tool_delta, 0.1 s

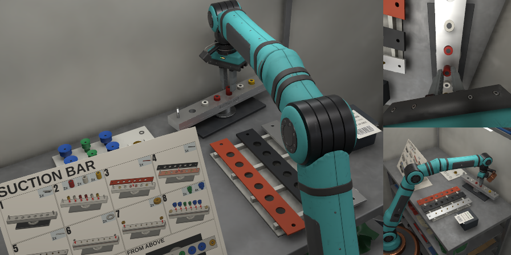R 80 751 1246, 4 100 -2, -80 5 60, 19. Base. Camera 849, -3 59 81, 100 4 0

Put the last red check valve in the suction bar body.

R500500508500500500481 B500500500
